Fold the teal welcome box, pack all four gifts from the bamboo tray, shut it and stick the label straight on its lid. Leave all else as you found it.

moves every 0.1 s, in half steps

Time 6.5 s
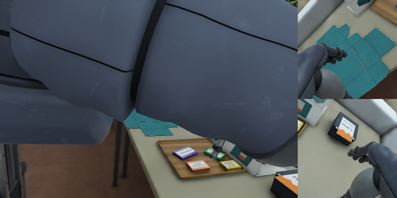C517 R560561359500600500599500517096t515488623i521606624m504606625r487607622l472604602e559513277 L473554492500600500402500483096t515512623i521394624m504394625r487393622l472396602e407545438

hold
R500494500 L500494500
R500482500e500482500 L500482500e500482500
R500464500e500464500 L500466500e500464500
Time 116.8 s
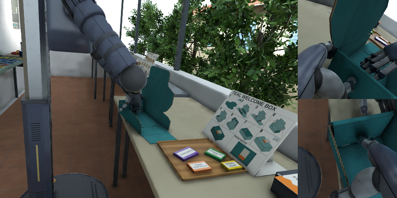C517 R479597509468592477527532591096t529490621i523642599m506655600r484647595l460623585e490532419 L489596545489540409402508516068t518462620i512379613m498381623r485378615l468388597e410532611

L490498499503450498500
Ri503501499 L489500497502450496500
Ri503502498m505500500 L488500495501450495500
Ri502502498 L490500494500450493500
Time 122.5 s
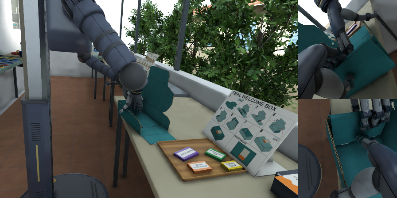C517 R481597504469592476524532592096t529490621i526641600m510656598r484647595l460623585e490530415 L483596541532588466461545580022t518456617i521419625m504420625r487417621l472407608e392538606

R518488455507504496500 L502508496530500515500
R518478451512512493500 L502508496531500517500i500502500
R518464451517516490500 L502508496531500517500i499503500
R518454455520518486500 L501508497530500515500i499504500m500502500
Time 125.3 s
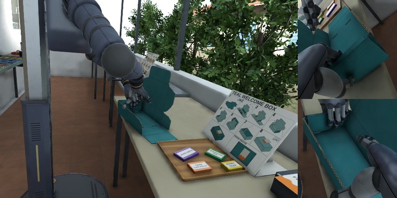C517 R488581489481598500545509589096t529490621i526641600m510656599r484647595l460623585e480515389 L483599541519598492456515588007t517455621i521433625m504433624r488433621l473433609e403533611

Lt502476487i499516495m500508497r500503499l500502500
hold
hold
Li500514496m500507498r500503500l501503499
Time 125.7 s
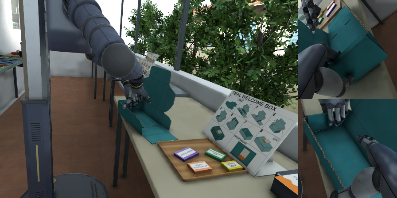C517 R488581489481598500545509589096t529490621i526641600m510656599r484647595l460623585e480515389 L483599541519598492456515589004t517453620i520435624m504435624r488434621l472433609e403533611

hold
hold
L493500508500504500500
L489500518500508500500
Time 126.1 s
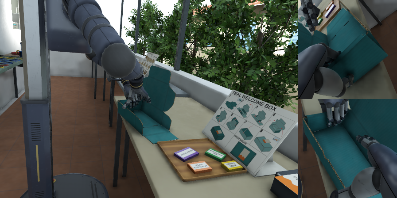C517 R488581489481598500545509589096t529490621i526641600m510656599r484647595l460623585e480515389 L482599542519598492457515589003t517453620i521435625m504435624r488435621l473434609e403533612

L486500524500510500500t503477488i499515495m501507498r500503499l500501500
L484500523500512500500
L485500522500512500500
L485500522500510500500i500518494m500508497l500501500
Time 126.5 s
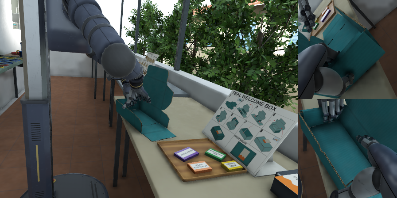C517 R488581489481598500545509589096t529490621i526641600m510656599r484647595l460623585e480515389 L479599547518598490466515593003t518452621i520434625m504436624r488437621l473435609e402529615

L485500522500510500500
L484500521500510500500
L484500521501510502500
L486500520501510502500
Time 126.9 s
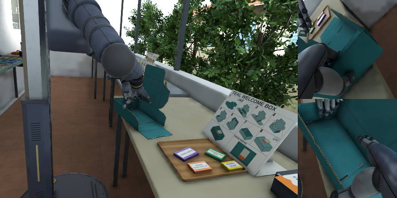C517 R488581489481598500545509589096t529490621i526641600m510656599r484647595l460623585e480515389 L476599551517598489472515595002t519452621i520434625m504436624r488438620l473436609e400527617

L492500514500508500500
Lt500478487m500507498r500502500l500501500
hold
hold
Ri500498502
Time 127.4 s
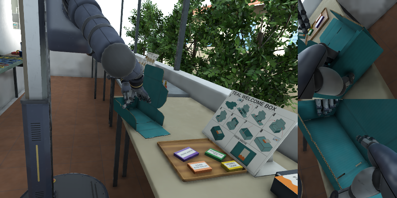C517 R488581489481598500545509589096t529490621i526641600m510656599r484647595l460623585e480515389 L475599553517598489475515596002t519452621i520434625m504437624r488439620l473437609e400526618

Rt497499501i499491509m499493507r500498503
Rt494498502i497483514m497480517r501489511l502497504
Rt491498502i496475518m495469520r502482517l506492510 Lt499478487r500502500
Rt491498501i497475515m496463517r503468520l510485515
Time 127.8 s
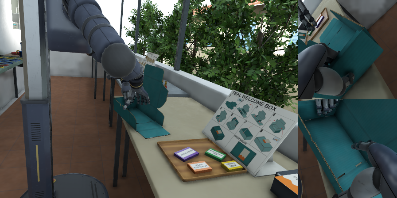C517 R488581489481598500545509589096t523489623i523624615m507635616r485636607l463620590e480515389 L475599553517598489475515596002t519452621i520434625m504437624r488439621l473437609e400526618

Ri498482509m497476509r502478513l509485512
Rt496500500m499484504r502485507
Ri500497501r501491503 Lt498478488i500519494r500503499
Rl501497502
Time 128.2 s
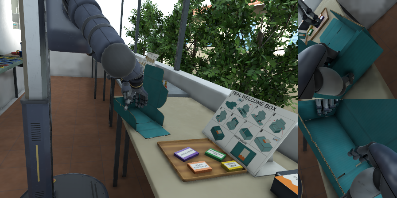C517 R488581489481598500545509589096t516488623i521606624m504607625r487610621l471605601e480515389 L475599553517598489475515596002t518452621i520434625m504437624r488440621l473437609e400526618

hold
hold
Rl500501500
hold
Rl500501499
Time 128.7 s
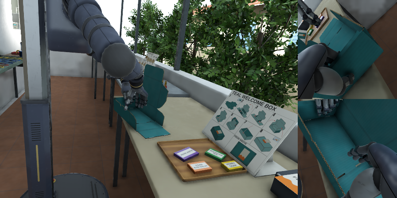C517 R488581489481598500545509589096t516488623i521606624m504606625r488607622l472603603e480515389 L475599553517598489475515596002t518453621i520434625m504437624r487440621l473437609e400526618

hold
hold
hold
hold
Lt497477487
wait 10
Lt496478487r501503499
hold
hold
hold
hold
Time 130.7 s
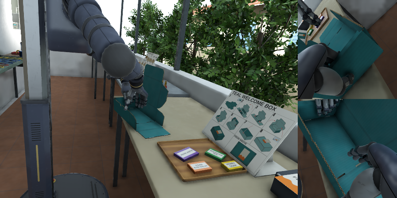C517 R488581489481598500545509589096t516488623i521606624m504606625r488607622l473601604e480515389 L475599553517598489475515596003t518453621i520434625m503437624r488440621l473437609e400526618

R474508508501518497500
R449516516501536495500
R440522516501540495500
R447528512501534495500e451556515
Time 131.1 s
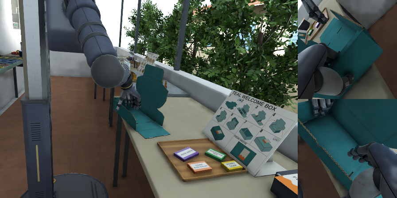C517 R478585492484599505564506576096t516488623i521606624m504606625r488607622l473602604e473523390 L475599553517598489475515596003t517453621i520434625m503437624r488440621l473437609e400526618

R462538506500520496500e462538510
R476544498501508497500e472522504
R480542493
R474536492
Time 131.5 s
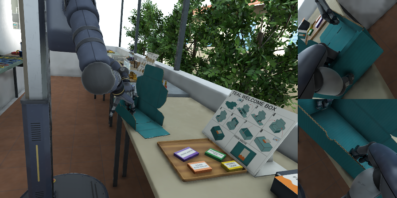C517 R473593492486599506569505572096t516488623i521606624m504606625r488607622l473602604e467529392 L475599553517598489475515596003t517453621i520434625m503437624r488440621l473437609e400526618

R469520495
R466506497
R463500496
R463500496 Lt496478487i501517494r500505498
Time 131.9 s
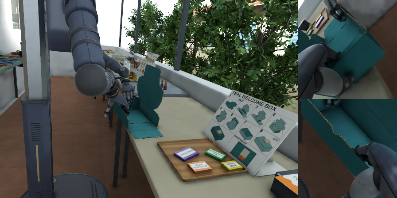C517 R467595491487599507569505572096t516488623i521607624m504606625r488607622l472602604e462531391 L475599553517598489475515596003t517453621i520435625m503436625r488438621l473437609e400526618

R465500495
R467500496 Li500515495m501507497
R478500499i500498501
Lt498476487i499512496
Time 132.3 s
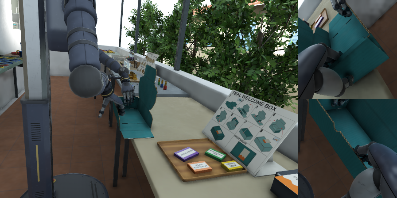C517 R460595491487599506569505572096t516488623i521608623m504606625r488607622l472602603e458532390 L475599552517598489476515596004t515455621i522436625m504436625r487436622l473434609e400526618

Ri500496501
R499502498
R500496500500502500500
R501464509504510495500i500498501
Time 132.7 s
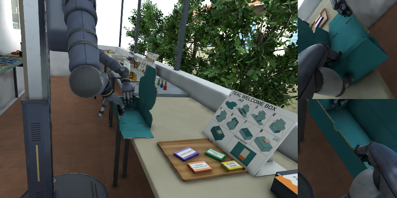C517 R460594491487599507570505571096t516488623i521605624m504606625r488607622l472602603e458532390 L475599553517598489476515596004t515455622i522436625m504436625r487436622l473434609e400526618

R500432523510516490500i500497501
R493432548514516485500i500496501e471536530 Lt500476487
R485450574514516485500i500498500e463562561
R479476595513514486500i500503499e453576587
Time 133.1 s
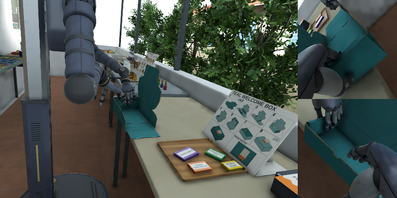C517 R459582503498598518578491562096t516488623i521602625m504606625r488607622l472603603e452540397 L475599553517598489475515596003t516454621i521435625m504436625r487437621l473436609e400526618

R474494607512510489500i500504499e450574601
R470502612512508489500e450564605
R470502608512508489500i500501500e452552602 Li499514496r501507497
R476506597511506491500e461536592
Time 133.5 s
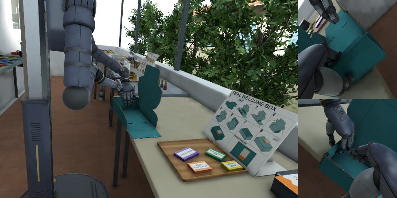C517 R453582527508596525581479555096t516488623i521606624m504606625r488607622l472603603e442554419 L475599553517598489475515596003t516454621i521435625m504436625r487438621l473436609e400526618

R482512584508504493500e473524581
R489516569
R496518553
R501514530
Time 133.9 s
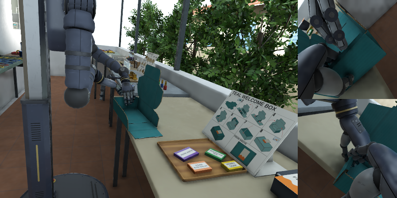C517 R451586541510596527581476554096t516488623i521606624m504606625r488607622l472603603e437558433 L475599553517598489475515596003t516454621i521435625m504436625r488438621l473437609e400526618

hold
hold
Li500515495m500507498l500501500
hold
hold
